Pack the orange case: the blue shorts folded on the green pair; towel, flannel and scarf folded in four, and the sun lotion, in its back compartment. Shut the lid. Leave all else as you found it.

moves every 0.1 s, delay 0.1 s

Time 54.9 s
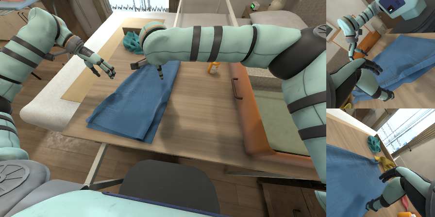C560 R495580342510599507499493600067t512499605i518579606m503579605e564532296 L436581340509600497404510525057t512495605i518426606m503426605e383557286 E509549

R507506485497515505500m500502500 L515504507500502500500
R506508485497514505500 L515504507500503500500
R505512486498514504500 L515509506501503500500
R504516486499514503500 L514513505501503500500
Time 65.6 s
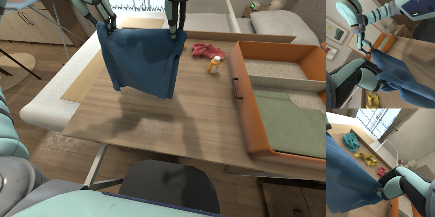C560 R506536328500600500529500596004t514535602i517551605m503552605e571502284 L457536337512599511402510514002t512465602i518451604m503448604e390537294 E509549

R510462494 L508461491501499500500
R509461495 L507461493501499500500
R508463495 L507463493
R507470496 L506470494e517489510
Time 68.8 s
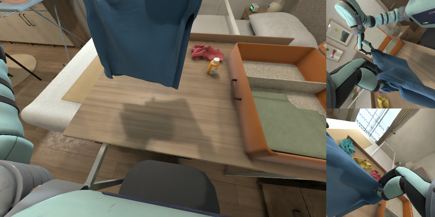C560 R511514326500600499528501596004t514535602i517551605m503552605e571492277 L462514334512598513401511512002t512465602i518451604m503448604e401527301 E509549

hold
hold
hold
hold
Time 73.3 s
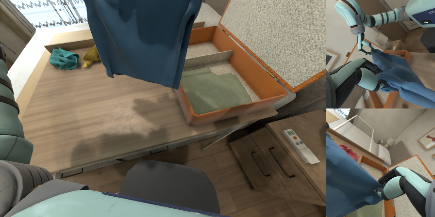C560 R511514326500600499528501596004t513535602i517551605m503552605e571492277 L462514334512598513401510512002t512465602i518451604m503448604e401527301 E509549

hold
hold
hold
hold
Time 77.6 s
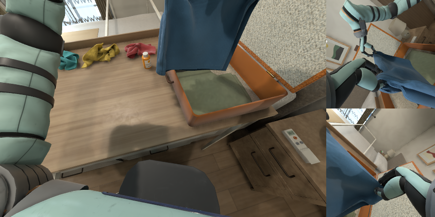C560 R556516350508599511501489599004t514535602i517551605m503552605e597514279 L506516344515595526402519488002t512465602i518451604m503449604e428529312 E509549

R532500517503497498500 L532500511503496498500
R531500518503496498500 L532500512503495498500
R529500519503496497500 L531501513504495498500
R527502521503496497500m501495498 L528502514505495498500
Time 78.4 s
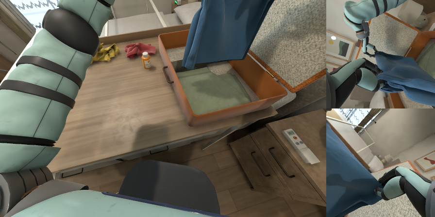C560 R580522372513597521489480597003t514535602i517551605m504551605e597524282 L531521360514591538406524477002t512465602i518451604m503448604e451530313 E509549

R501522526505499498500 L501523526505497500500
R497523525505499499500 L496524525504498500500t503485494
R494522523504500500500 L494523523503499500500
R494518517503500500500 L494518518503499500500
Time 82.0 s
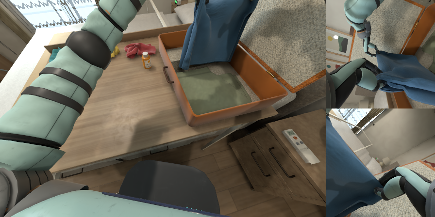C560 R579536388514595529487473595003t514535602i517551605m504551605e592532287 L530536375513588545406526476002t511465603i516451605m504448604e452539313 E509549

hold
hold
hold
hold
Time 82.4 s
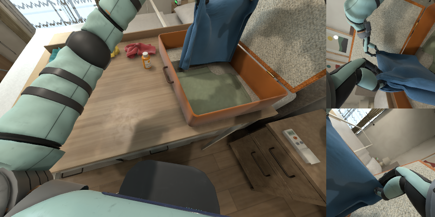C560 R579536388514595529487473595003t514535602i517551605m504551605e592532287 L530536375513588545406526476002t511465603i516451605m504448604e452539313 E509549

hold
hold
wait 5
R499498498 L498499498
R496503499 L497503498
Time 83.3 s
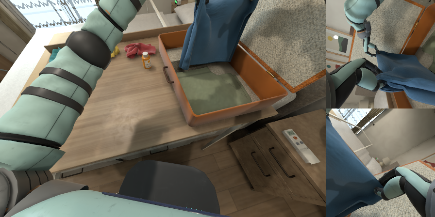C560 R579536388514595529487473595003t514535602i517551605m504551605e592532288 L530536375513588545406526476002t511465603i516451605m504448604e452539313 E509549

R494509500 L495509497
R494516499 L494516495
R495520496 L496520493
R499520490 L499520488
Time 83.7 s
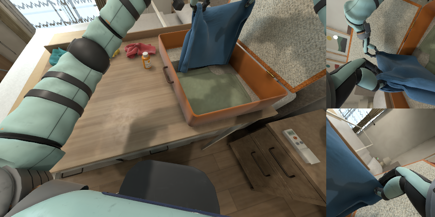C560 R577543388514595529487472595003t514535602i517551605m504551605e594536287 L529543374513588546406526476002t511465603i516451605m504449604e448545314 E509549

R503517483 L502517484
R504515479 L503515482499500501500
R505514478499500500500 L504514480498500502500
R505513478 L504513480497500503500
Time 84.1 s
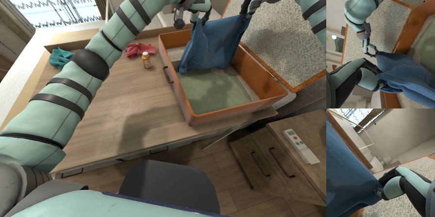C560 R578551380514595529487472595003t514535602i517551605m504551605e603543282 L530551367511589545406524476002t511465603i516451605m504449604e445551314 E509549

R505512478498500500500 L504512481496501503500
R505512478 L504512481496501503500
R505512478498500500500 L504512480496501502500
R505512477498500500500 L504512479496501502500
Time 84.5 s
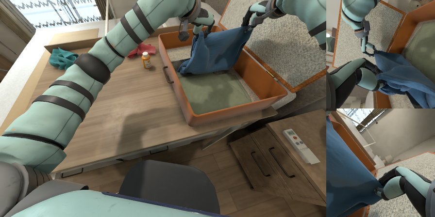C560 R581558371514595527487474596003t514535602i517551605m504551605e610546275 L533558358508592539405519476002t511465603i516451605m504449604e445553314 E509549

R505512478498500500500 L504512479496500502500
R505513478497500500500 L504513479496500502500
R505513479497500500500 L504513480496501502500
R505513479497500499500 L504514480496501502500
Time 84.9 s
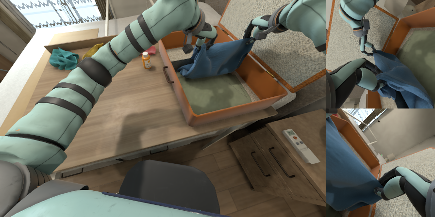C560 R583564363514596525487477597003t514535602i517551605m504551605e615548269 L535563351506594535404515475002t511465603i516451605m504449604e445555313 E509549

R505513479497500499500 L504514480495500501500
R505514480497500500500 L504514480496500501500e504512497
R504513481498500500500 L504513480496501501500
R504509484498500500500 L503510484497501501500
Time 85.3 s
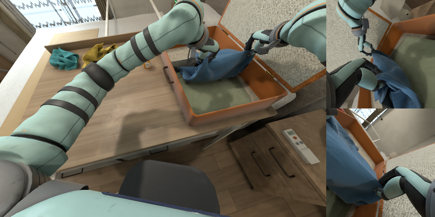C560 R585572354514597521487481597004t514535602i517551605m504551605e621550261 L537571341504596528404512475002t511465603i516451605m504449604e447560312 E509549

R503506489 L501507489498500501500
R501502494 L499503494
hold
R499498499
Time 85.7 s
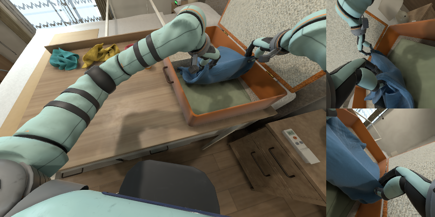C560 R586574351514597520487482598003t514535602i517551605m504551605e623550259 L538574339503596526404510475002t511465603i516451605m504449604e447562312 E509549

L499498499
hold
hold
hold
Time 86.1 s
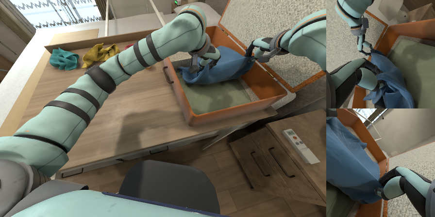C560 R586574351514597520487482598003t514535602i517551605m504551605e623550258 L538574339503596526404510475002t511465603i516451605m504449604e447562312 E509549

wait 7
R500501494499500499500 L500501494499500500500
R502504489 L501505489
R503508484498500500500 L502508484499500501500
R504510481497500500500 L503510481499500501500
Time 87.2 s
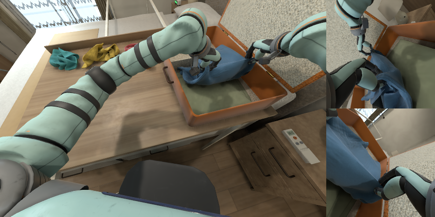C560 R587576348515597518487484598004t514535602i517551605m504551605e624550255 L539576336503597525404510475002t511465603i516451605m504449604e448563312 E509549

R504511479497500499500 L504511479498501501500
R503512479497500499500 L504512479
R503512479497500500500 L504512479498500501500
R504512479497500500500 L503511480498500501500
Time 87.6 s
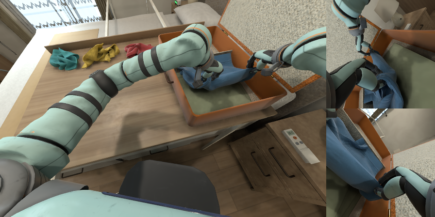C560 R589581341516598515487487598004t514535602i517551605m504551605e627550250 L541581328502597523403508475002t511465603i516451605m504449604e448565311 E509549

R505511479497500500500 L503510479498500501500
R504510479497500500500 L504511479498500501500
R504511480496500499500 L504512479498500500500
R504513482496500499500 L503512481498500500500
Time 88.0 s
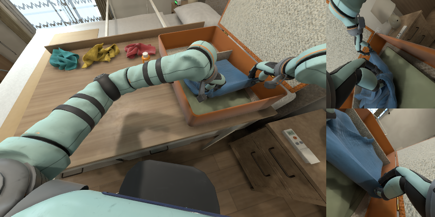C560 R591587331516598510487492599004t514535602i517551605m504551605e630547241 L543587318501598520403506475002t511465603i516451605m504449604e451569310 E509549

R502511486 L502510486
R501508492 L501508492
R500504496 L499504496499500500500
hold
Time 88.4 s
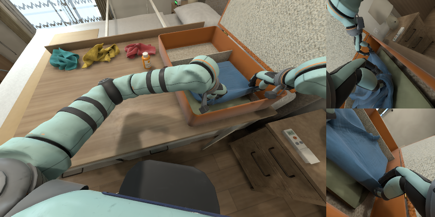C560 R593592326517598508487495599004t514535603i517551605m504551605e631547238 L545592314500598519403505475002t511465603i516451605m504449604e452572309 E509549

hold
hold
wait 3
R497500497497500500500 L497500495
R496501495495500499500 L496501492i501511496m500504499
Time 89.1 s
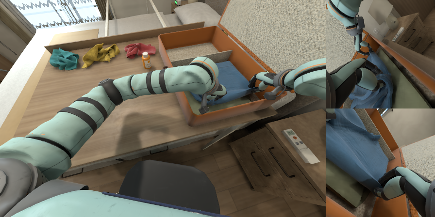C560 R592593326517598507487495599004t514535603i517551605m504551605e630547239 L544592313501598518403505475002t511465603i516451605m504449604e451572308 E509549

R496500496496500499500 L496501494t503487495i501510496m500503499
Lt503488495
R499499498t500510497i500490497m500496499 L498499498t502493497i499507498m500502500
Rt499499500i500497499m499500500 L498498498t502502500i500501500m500500501
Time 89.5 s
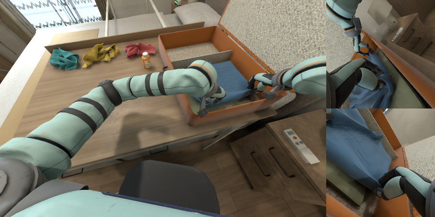C560 R591593325517598502487500599004t514534603i517551605m504551605e630547240 L544593312501598518403505475002t512465603i518451605m504449604e451573308 E509549

Rt499491501i500503500m500504500 Lt501510502i500495501m500497501
Rt499490501i500504500 Lt501511501i500494500
Rt499491501i500504501m500504501 Lt501510501i500494500m500497500
Rt499496501m500502501 Lt500505500i500497500
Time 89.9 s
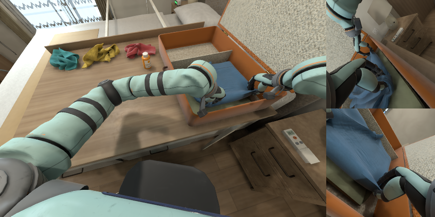C559 R592593325517598502487500599014t513527604i518553605m504554605e630547240 L543593312500598518403505475013t512473604i518448605m504446605e451573309 E509549

Rt500499500i500501500 Lt500501500
Rt500499500i500502500m500502500 Lt500502500i500497500m499496500
Rt500498500i500503500 L498499499m500497500
Ri500502500m500502500 Lm500498500
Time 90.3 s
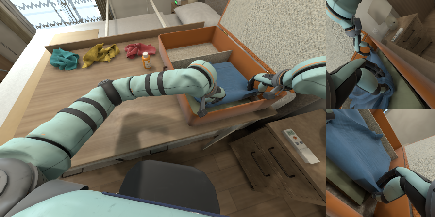C559 R592593325517598502487500599022t513522605i518557606m503557605e630547240 L543593312500598518403505475023t513478604i518443605m503442605e451573309 E509549

Rt500499500
Rt500499500i500501500m500502500 L498498499500500501500t500502500i500498500m500499500
R499496498499500500500t500499500 L494497498497500503500
R500492497497500500500t500498500i500502500 L488496496494500505500
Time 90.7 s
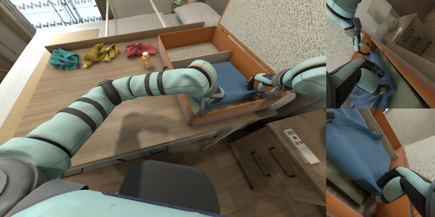C559 R592593325517598502487501599025t512521605i518558606m503558605e630547240 L542593311498599516403502475026t513480604i518441605m503441605e450572309 E509549

R500486497497500500500t500499500i500501500 L483492495493500507500
R499480497497500500500t500498500i500502500m500502500 L481487494492500507500t500502500i500499500m500499500
R499474497 L487478496495500505500e498482506
R498471499t500498500i500502500 L493470498t500502500i500498500m500498500e502480505
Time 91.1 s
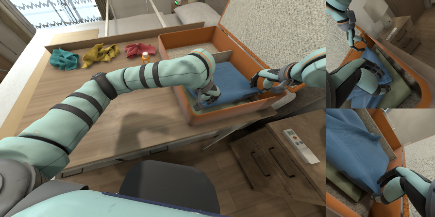C560 R592585323517598498487505599028t512519605i518560606m503560605e630543240 L536587309490599507404492475028t513481604i518440605m503440605e448565311 E509549

R497470500m500501500 L496467500
R497470500t500498500i500502500m500502500 L495467501500499499500t500502500i500498500m500498500
R495471501501500500500 L491468502500498498500
R491471502502500501500t501498500m500502500 L487468503501497497500t500503500i500498500m500498500
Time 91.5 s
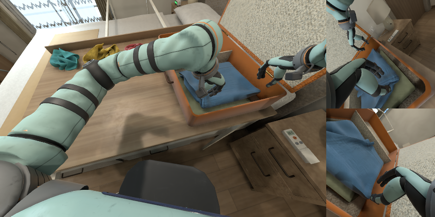C559 R591575324517599498487505599032t512517605i518562606m503562605e629539242 L534576310490599506404492474032t512483604i518438605m503438605e448557313 E509549

R488472502502500502500t501498500i500502500m500502500 L483471505501497497500i500498500
R487474502t500498500 L480473507501497497500t500503500i500498500m500498500
R486477503501500501500t500497500i500502500m500502500 L479476509501497497500i500498500e482492501
R485479504502500501500i500502500 L478478509501497497500m500498500e482495500
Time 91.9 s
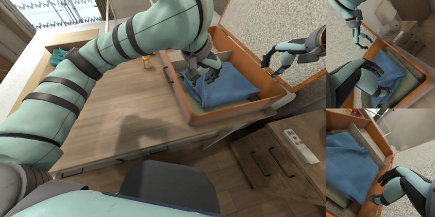C559 R586562326515599500487502599036t513515605i518564606m503564605e628536246 L526562313495600508405498469037t512486604i518436605m503436605e440548315 E509549

R487484503502500501500 L481483507m500499500
R490489501501500501500 L487489505500499499500
R495494500 L493494502
L497497500500499500500
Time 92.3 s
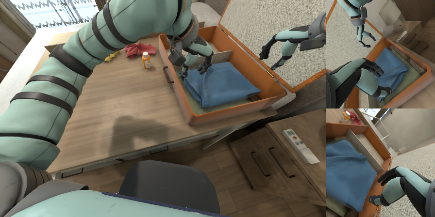C560 R582558327513599502487500599039t513514605i518565606m503565605e627535249 L520558316497600508406500467039t512486604i518435605m503435605e435547314 E509549

R499498499
hold
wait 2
R498498499 L498499499
R497498499 L497499499
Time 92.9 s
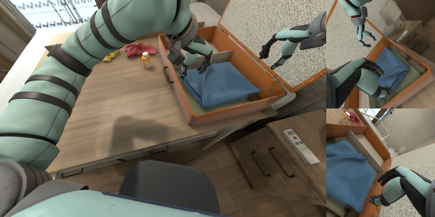C560 R582557327513599502487500599039t513514605i518565606m503565605e626535250 L520557316497600508406499467039t512486604i518435605m503435605e434546314 E509549

hold
hold
R499499499
hold
B500501503
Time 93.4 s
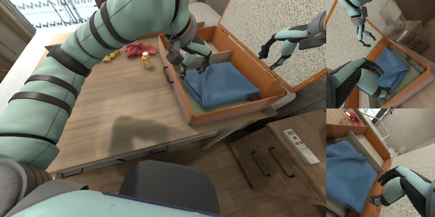C560 R581558327513599502487500599039t513514605i518565606m503565605e626535250 L519557316497600508406499467039t512486604i518435605m503435605e434546314 E509549

B502505514
B503512530
B504518545
B505522557
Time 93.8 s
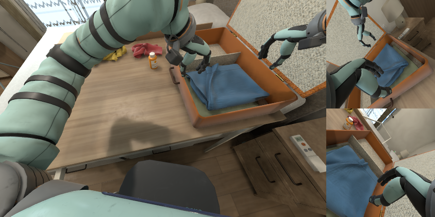C559 R580558327513599502487500599039t513514605i518565606m503565605e624535251 L519558316496600508406499467039t512486604i518435605m503435605e431547315 E509549

B506525565
B506526567
B506526566
B505523560
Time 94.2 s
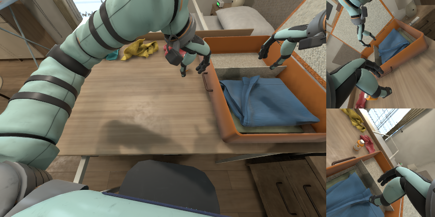C560 R581558327513599502487500599039t513514605i518565606m503565605e627535249 L519557316497600508406500467039t512486604i518435605m503435605e434546314 E509549

B505519550
B504514536
B502508519
hold
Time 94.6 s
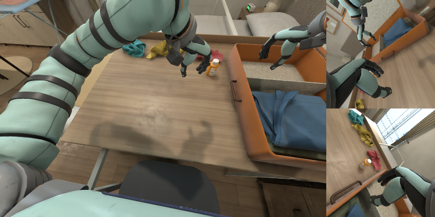C560 R581557327514599501487500599039t513514605i518565606m503565605e628535248 L520557316497600508406500467039t512486604i518435605m503435605e436546314 E509549

hold
hold
hold
hold
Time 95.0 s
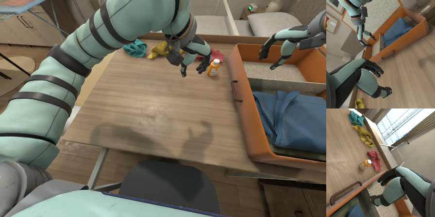C559 R581558327513599502487500599039t513514605i518565606m503565605e626535250 L519557316496600508406499467039t512486604i518435605m503435605e433546315 E509549

hold
hold
hold
L491499504501500500500
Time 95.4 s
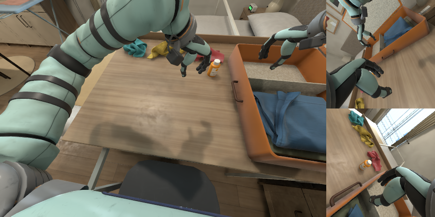C560 R581558327513599502487500599039t513514605i518565606m503565605e626535250 L520557316497600508406500467039t512486604i518435605m503435605e434546314 E509549

L482499510503501501500t500501500i500499500m500499500
L473499517504501501500
L467499521505501501500
L466499523505501502500e475511494
